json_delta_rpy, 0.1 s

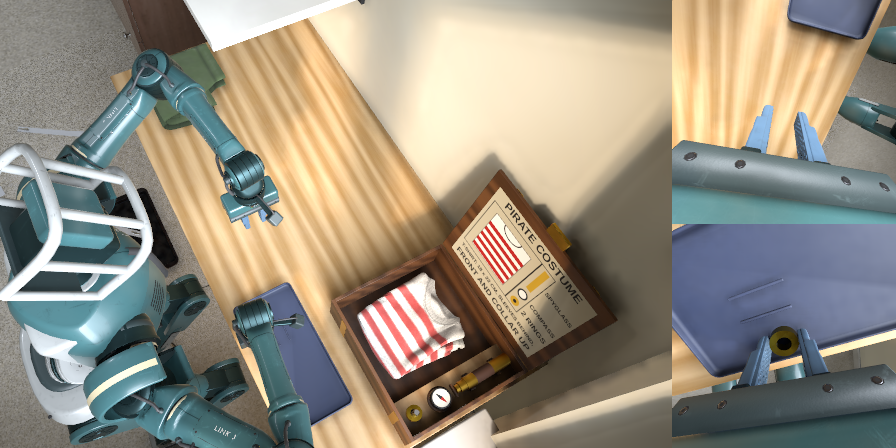R 281 -196 20, 0 -1 -100, -9 -100 1, 33. L 381 28 163, 1 0 -100, -100 1 -1, 28. Base. Camera 221 -516 1284, 25 36 -90, 87 -48 5

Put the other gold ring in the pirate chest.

{"right": {"position": {"x": 0.2, "y": 1.0, "z": 8.8}, "grip": 0.25}}
